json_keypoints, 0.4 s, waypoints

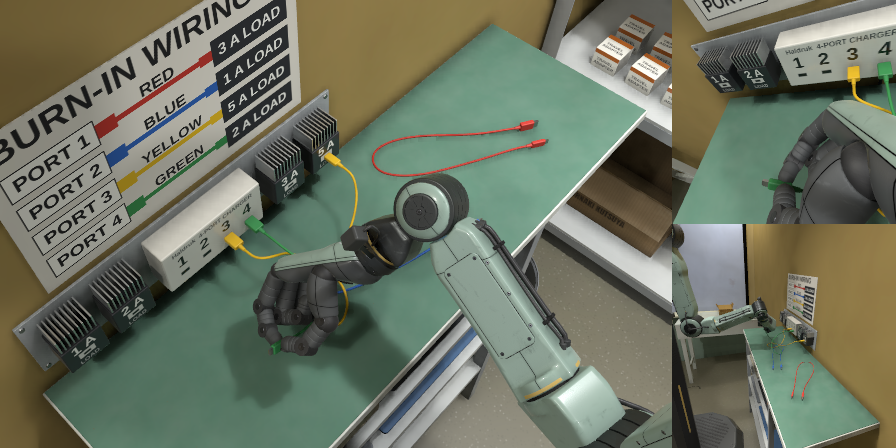R 424 -290 89, 48 64 -59, 55 -75 -37, 0, tips 22 45 128, 25 65 131, 8 54 75, -13 52 67. Base. Camera 443 101 928, -12 -55 -82, -98 21 0
{"arm": {"points": [366.3, -367.5, 160.1, 418.9, -282.9, 92.4, 429.8, -297.9, 85.1], "thumb": [22.3, 44.9, 128.2], "index": [25.2, 65.2, 131.2], "middle": [8.3, 53.9, 75.4], "ring": [-13.5, 52.1, 67.4]}, "base": [0.0, 0.0, 0.000]}

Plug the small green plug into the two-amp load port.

{"arm": {"points": [370.9, -367.0, 153.6, 438.6, -280.5, 104.2, 446.5, -295.3, 93.3], "thumb": [26.4, 61.9, 118.2], "index": [29.3, 48.2, 119.2], "middle": [8.3, 53.4, 76.2], "ring": [-13.4, 51.2, 68.2]}}
